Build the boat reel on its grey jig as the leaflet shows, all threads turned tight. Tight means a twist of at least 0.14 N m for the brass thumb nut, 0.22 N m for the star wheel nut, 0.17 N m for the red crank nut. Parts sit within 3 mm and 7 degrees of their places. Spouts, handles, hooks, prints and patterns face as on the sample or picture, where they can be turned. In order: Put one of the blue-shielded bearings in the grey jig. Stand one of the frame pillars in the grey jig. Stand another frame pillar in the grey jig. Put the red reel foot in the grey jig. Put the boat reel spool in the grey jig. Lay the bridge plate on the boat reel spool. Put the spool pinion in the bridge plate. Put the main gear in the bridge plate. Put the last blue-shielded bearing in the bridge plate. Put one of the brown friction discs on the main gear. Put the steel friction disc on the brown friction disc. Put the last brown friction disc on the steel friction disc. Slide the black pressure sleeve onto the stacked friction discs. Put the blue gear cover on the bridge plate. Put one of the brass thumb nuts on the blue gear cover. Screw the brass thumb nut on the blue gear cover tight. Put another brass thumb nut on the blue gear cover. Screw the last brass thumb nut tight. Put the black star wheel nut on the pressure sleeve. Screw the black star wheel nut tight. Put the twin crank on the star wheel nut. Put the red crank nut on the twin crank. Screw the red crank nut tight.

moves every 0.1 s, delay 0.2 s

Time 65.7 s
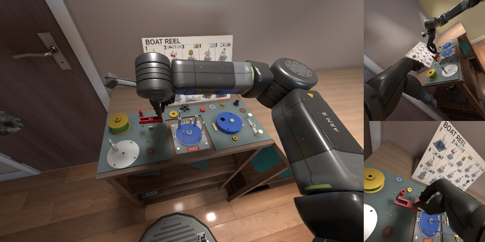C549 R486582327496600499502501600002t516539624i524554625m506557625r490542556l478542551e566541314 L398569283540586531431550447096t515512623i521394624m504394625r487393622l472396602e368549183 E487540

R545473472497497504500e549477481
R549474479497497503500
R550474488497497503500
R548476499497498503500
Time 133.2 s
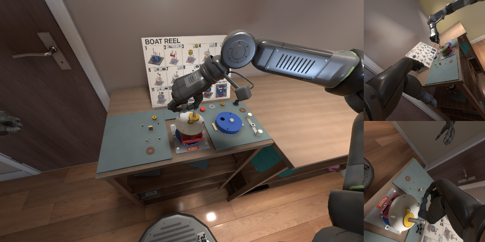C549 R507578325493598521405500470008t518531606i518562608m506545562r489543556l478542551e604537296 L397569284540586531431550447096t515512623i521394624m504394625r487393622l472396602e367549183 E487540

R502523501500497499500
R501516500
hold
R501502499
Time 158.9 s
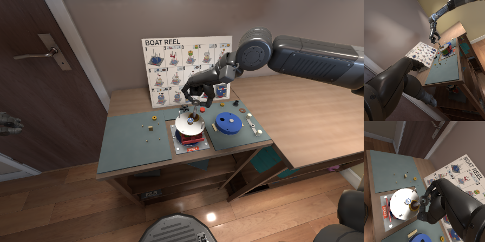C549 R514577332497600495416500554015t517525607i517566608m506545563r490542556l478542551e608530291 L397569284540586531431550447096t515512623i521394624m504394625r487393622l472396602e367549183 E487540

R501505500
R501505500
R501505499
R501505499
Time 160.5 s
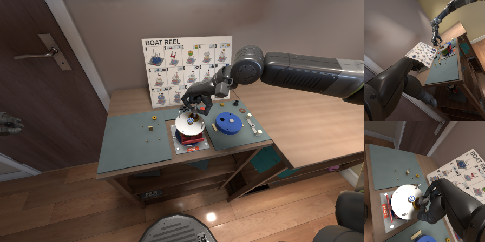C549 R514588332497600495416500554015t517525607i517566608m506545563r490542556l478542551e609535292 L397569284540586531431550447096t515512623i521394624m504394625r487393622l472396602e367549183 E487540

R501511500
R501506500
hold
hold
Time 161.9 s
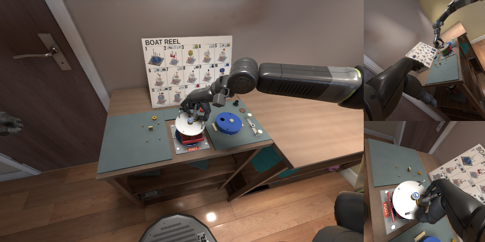C549 R514592332497600495416500554020t517522607i517570608m506545563r490542556l478542551e608535292 L397569284540586531431550447096t515512623i521394624m504394625r487393622l472396602e367549183 E487540

R501476500
R501465500
R501460499t499498500i499503500m500499503r500499502l500499502e499486496
R503463501500502500500t499496500i499505500m500499507r500499504l501498503e501487495
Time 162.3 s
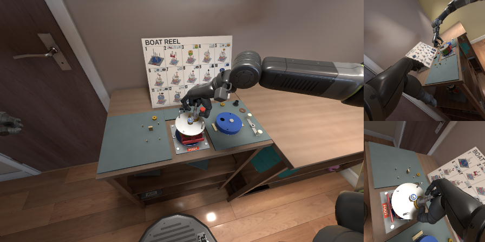C549 R514583332497600496416500554020t517522607i517570608m506545563r490542556l478542551e609533291 L397569284540586531431550447096t515512623i521394624m504394625r487393622l472396602e367549183 E487540

R508473503500506500500m500498507r500497505l501497504e504490493
R521489509499513500500m500500506r500499506l501499504e510497489
R533502515500519500500m500500504l500500503e516502484
R544513520500526500500m500501503r500501503l500500503
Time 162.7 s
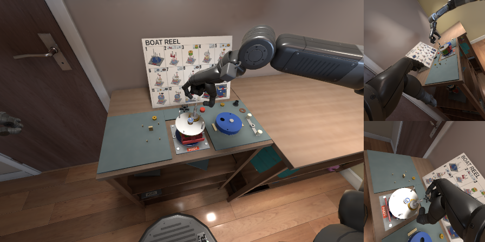C549 R519575335496600495422500563025t516518607i516575608m506543571r490540563l479539556e610530289 L397569284540586531432550447096t515512623i521394624m504394625r487393622l472396602e367549183 E487540

R549519523500530500500r500500502
R552522524500532499500m500500501r500500502l500500502
R551524524500532499500
R551525524500532499500
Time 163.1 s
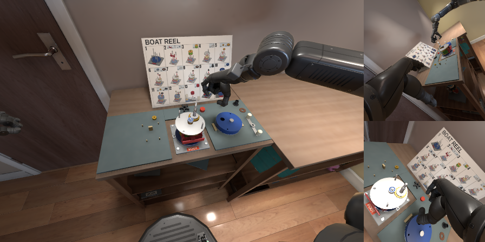C549 R535581342495600497448500585026t516518607i516575608m506544574r490540565l478539559e617534282 L397569284540586531431550447096t515512623i521394624m504394625r487393622l472396602e367549183 E487540

R551526524500533499500e510511490
R551527523500533499500l501500500e506507493
R550528523500533499500
R548529523500532499500
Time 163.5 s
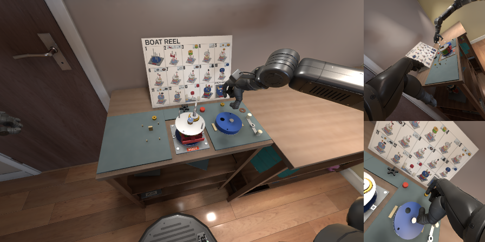C549 R554591352495600499489501599026t516518607i516575608m506543574r490540566l478539559e621539278 L397569284540586531431550447096t515512623i521394624m504394625r487393622l472396602e367549183 E487540

R547530523500532498500
R543530521500530498500
R536528517500526499500
R525524511500520499500
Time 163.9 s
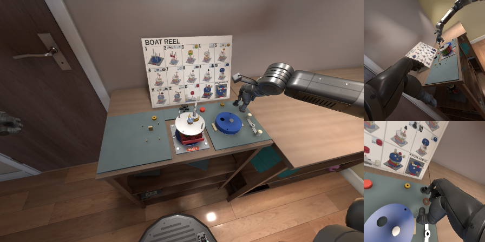C549 R572602360496600500530501595026t516518607i516575608m506543574r490540566l479539559e621542279 L397569284540587531431550447096t515512623i521394624m504394625r487393622l472396602e367549183 E487540

R514519506501513499500e495500507
R505511502501506499500
R501504501
hold
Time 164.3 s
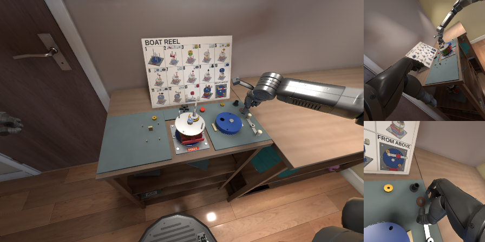C549 R579611364497600502549500587026t516518607i516575608m506543574r490540566l479539559e619543282 L397570284540587531431550447096t515512623i521394624m504394625r487393622l472396602e367549183 E487540

hold
hold
R501499499
hold
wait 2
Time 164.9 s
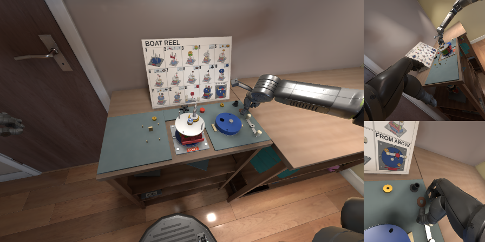C549 R579611364497600502549500587026t516518607i516575608m506543574r490540566l479539559e619543283 L397570284540587531431550447096t515512623i521394624m504394625r487393622l472396602e367549183 E487540

hold
hold
R499499500
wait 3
R500504499
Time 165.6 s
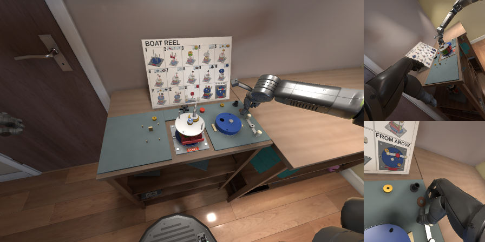C549 R579611364497600502549500587026t516518607i516575608m506543574r490540566l479539559e619543283 L397570284540587531431550447096t515512623i521394624m504394625r487393622l472396602e367549183 E487540

R500508499
R500511500
R501509500
R501505500
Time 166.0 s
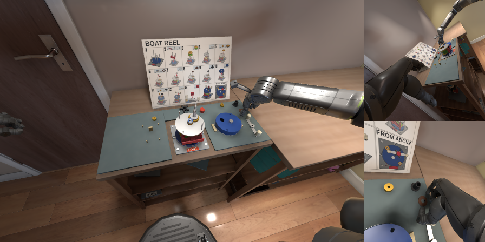C549 R579614364497600502549500587026t516518607i516575608m506543574r490540566l479539559e618544283 L397570284540587531431550447096t515512623i521394624m504394625r487393622l472396602e367549183 E487540

hold
R500500499
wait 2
Rt501505499i501495500
hold
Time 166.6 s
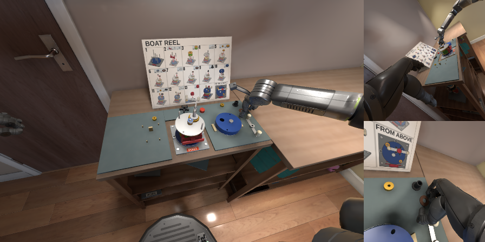C549 R579615364497600502549500587026t516519607i516575608m506543574r490540566l479539559e618544284 L397570284540587531431550447096t515512623i521394624m504394625r487393622l472396602e367549183 E487540

Ri501495500
Rt500502500i500495500
Ri500495500
Rt500502500i500495500
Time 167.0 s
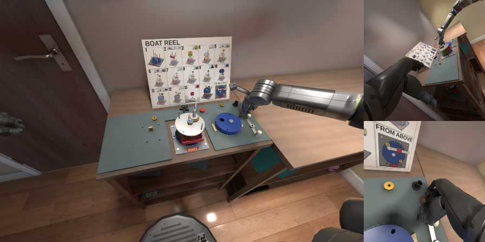C549 R579615364497600502549500587018t517523606i517569608m506543574r490540566l479539559e618544284 L397570284540587531431550447096t515512623i521394624m504394625r487393622l472396602e367549183 E487540

Rt501503500i501495500
Rt500499500i500499500
Rt500502499i501497499r500500499
Rt500505498i501495497m500500497r500500497l500500497
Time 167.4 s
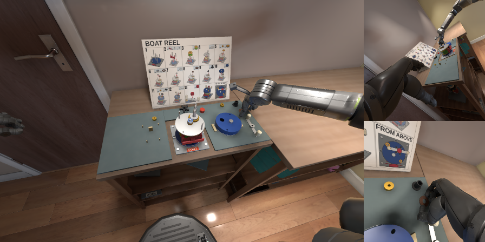C549 R579615364497600502549500587016t517524607i517566608m506543574r490540566l479539559e618544284 L397570284540587531431550447096t515512623i521394624m504394625r487393622l472396602e367549183 E487540

R500500500t500507498i501494497
Ri501493497m500500497r500500497
Rm500500497r500500497l501501498
Rm500500497l501501498
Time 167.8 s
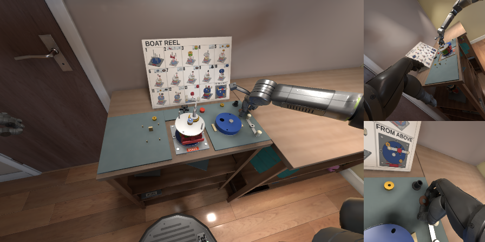C549 R579615364497600502549500587015t517525607i517567608m506543571r490540562l479539556e618544284 L397570284540586531431550447096t515512623i521394624m504394625r487393622l472396602e367549184 E487540

Rm500500497r500500497l500501498
hold
Rm500500497r500500497l500500498
R501499500
R501495500m500500497r499501498l500501498
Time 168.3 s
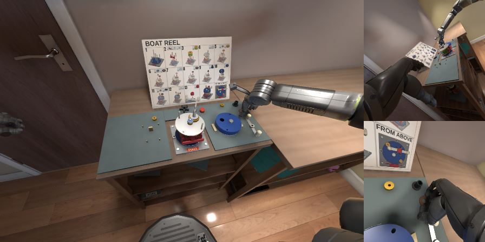C549 R579615364497600502549500587015t517525607i517567608m506543567r491540559l479541554e618544284 L397570284540586531431550447096t515512623i521394624m504394625r487393622l472396602e367549184 E487540

R500488500
R495480497500495501500
R488476493500488500500m500501499r500501499l500501499
R476472488500480500500
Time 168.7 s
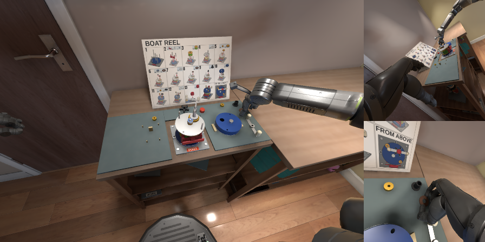C549 R579613364497600502549500587015t517525607i517567608m506543564r490541557l478541552e619544282 L397570284540587531431550447096t515512623i521394624m504394625r487393622l472396602e367549183 E487540

R466469483500475500500
R459467480500472501500m500501499r500501499
R457468478500470500500
R455469478500469500500
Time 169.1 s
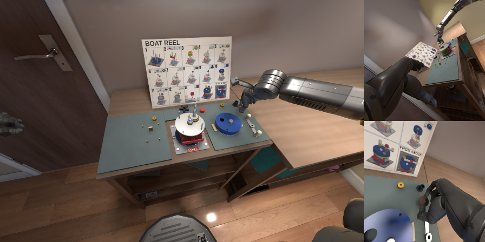C549 R569602359497600501524500597015t517525607i517567608m506544563r490542556l478542551e621542279 L397570284540587531431550447096t515512623i521394624m504394625r487393622l472396602e367549183 E487540

R455470478500469500500e498490500
R454471477500469501500e495487503
R454472477500469501500
R454473477500469501500
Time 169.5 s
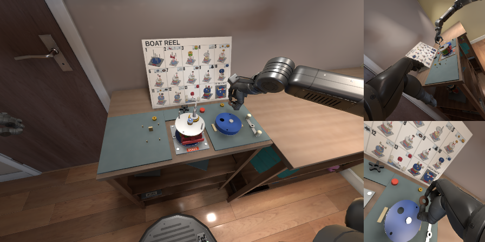C549 R551590351497600500483500599016t517525607i517567608m506545562r490543556l478542551e621538279 L397570284540587531431550447096t515512623i521394624m504394625r487393622l472396602e367549183 E487540

R453473477500469501500
R453475477500470500500
R453477477500470500500e481484517
R456481478499472500500
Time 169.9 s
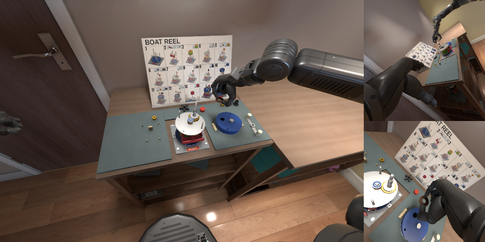C549 R531578340497600498441500581016t517525607i517567608m506545562r490543556l478542551e616533283 L397569284540586531431550447096t515512623i521394624m504394625r487393622l472396602e367549183 E487540

R462485481499476501500
R474495486500483501500
R485502492500489501500
R494505496
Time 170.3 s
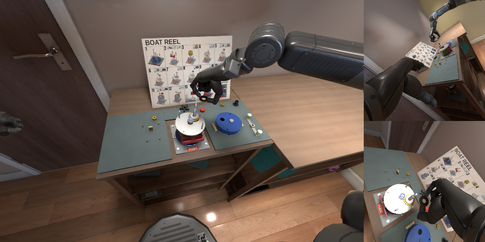C549 R517573334498600497420500559016t517525607i517567608m506545562r490543556l478542551e609529290 L397569284540586531431550447096t515512623i521394624m504394625r487393622l472396602e367549183 E487540

hold
hold
hold
hold
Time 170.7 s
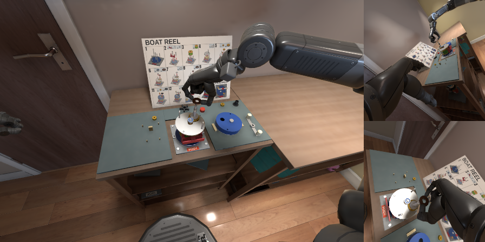C549 R514575332498600497416500554016t517525607i517567608m506545562r490543556l478542551e608530291 L397569284540586531431550447096t515512623i521394624m504394625r487393622l472396602e367549183 E487540

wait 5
R502499500
hold
hold
hold
R501500499
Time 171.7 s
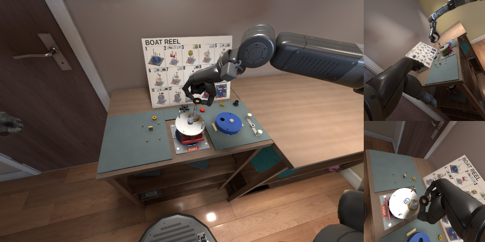C549 R515574332498600497416500554016t517525607i517567608m506545562r490543556l478542551e608530290 L397569284540586531431550447096t515512623i521394624m504394625r487393622l472396602e367549183 E487540

R500502499
R499504498
R499505498
R500505499
R501505500
R501505500
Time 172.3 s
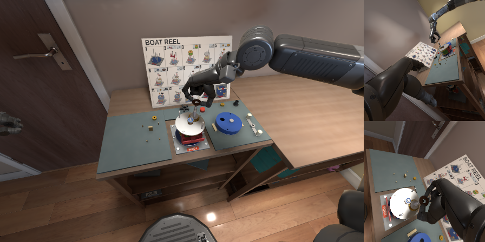C549 R514576332498600497416500554016t517525607i517567608m506545562r490543556l478542551e608531291 L397569284540586531431550447096t515512623i521394624m504394625r487393622l472396602e367549183 E487540

R501505499
R501505499
R501506499
R501506500
